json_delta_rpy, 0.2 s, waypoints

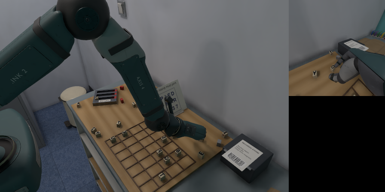R 651 -107 68, 46 40 -79, 57 -82 -8, 15, tips 15 26 125, 15 67 126, 7 44 74. Base. Camera 207 -482 655, 43 69 -58, 82 -57 -6

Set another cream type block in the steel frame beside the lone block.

{"arm": {"position": {"x": 7.8, "y": -11.3, "z": -7.0}, "rotation": {"roll": 0.4, "pitch": -0.1, "yaw": -1.0}, "thumb": {"thumb_x": 0.2, "thumb_y": 0.0, "thumb_z": 0.0}, "index": {"index_x": -0.1, "index_y": 0.0, "index_z": 0.0}, "middle": {"middle_x": -0.1, "middle_y": 0.1, "middle_z": -0.5}}}
